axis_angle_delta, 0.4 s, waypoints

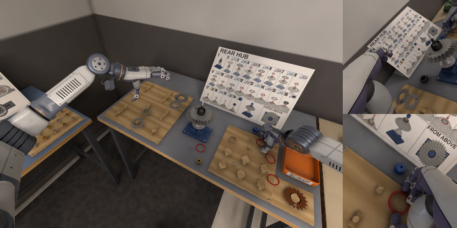R 615 -281 -3, 1 21 -98, 99 -14 -2, 28, tips 16 17 107, 16 76 108, 6 44 74, -10 40 66, -21 39 60. L 625 212 198, 22 -35 -91, -48 78 -41, 96, tips 15 36 107, 22 -130 107, 4 -130 108, -13 -131 105, -31 -125 84. Base. Head 13 45. Camera 128 19 597, 68 16 -71, 23 -97 0

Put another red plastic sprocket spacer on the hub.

right position: 0.0 0.0 -0.1; rotation: 0.05 0.99 -0.10 0.2; gripper: 2.3; thumb: 0.1 0.2 0.0; index: 0.0 -0.3 0.1; middle: 0.0 0.0 0.0; ring: 0.0 0.0 0.0; little: 0.0 0.0 0.0
left position: 0.0 0.0 0.0; thumb: 0.0 0.0 0.0; index: 0.0 0.0 0.0; middle: 0.0 0.0 0.0; ring: 0.0 -0.1 0.0; little: 0.0 0.0 0.0
base: 0.0 0.0 0.0
